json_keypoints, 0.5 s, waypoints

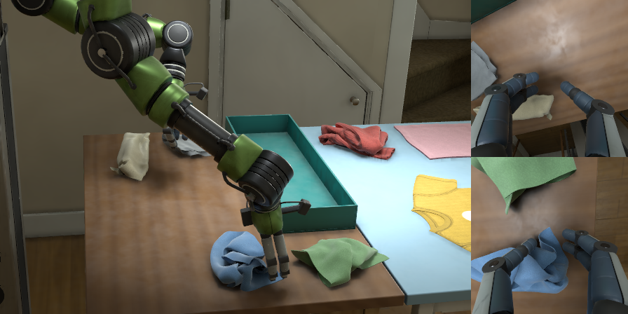R 452 -349 36, 20 0 -98, 0 -100 0, 40, tips 0 -29 145, 12 28 147, -12 28 147. L 313 108 123, 10 0 -99, -42 -91 -5, 34, tips 0 26 145, 12 -25 147, -12 -25 147. Base. Camera 127 -1543 788, 18 90 -39, 98 -18 4
{"right": {"points": [428.4, -348.8, 153.2, 451.9, -319.2, 35.5, 452.0, -379.0, 35.7], "thumb": [0.0, -28.9, 145.2], "index": [11.5, 28.0, 146.6], "middle": [-11.5, 27.9, 146.6]}, "left": {"points": [300.9, 107.4, 242.0, 302.0, 83.4, 121.4, 324.5, 132.1, 123.9], "thumb": [0.0, 26.0, 145.5], "index": [11.5, -24.7, 146.7], "middle": [-11.5, -24.8, 146.8]}, "base": [0.0, 0.0, 0.000]}

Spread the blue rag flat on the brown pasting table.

{"right": {"points": [427.2, -348.2, 139.4, 452.4, -318.6, 22.0, 452.4, -378.5, 22.2], "thumb": [0.0, -29.0, 145.2], "index": [11.5, 28.1, 146.5], "middle": [-11.5, 28.1, 146.5]}, "left": {"points": [300.8, 109.1, 242.6, 302.1, 84.2, 122.1, 324.3, 133.7, 124.4], "thumb": [0.0, 26.1, 145.4], "index": [11.5, -25.7, 146.5], "middle": [-11.5, -25.8, 146.6]}, "base": [0.2, 0.0, 0.000]}
